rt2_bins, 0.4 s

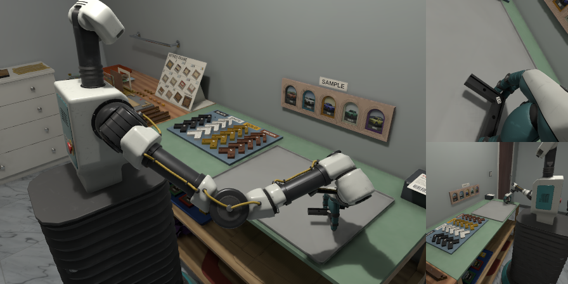R 514 -500 62, 2 2 -100, 65 76 3, 69, tips 15 6 125, 24 89 125, 7 90 125, -10 43 56, -22 42 51. Base. Camera -179 -953 754, 47 74 -47, 83 -56 -6

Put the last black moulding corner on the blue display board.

0 128 127 128 128 128 128 112 128 128 128 128 128 128 128 128 128 128 128 128 128 128 128 129 133 134
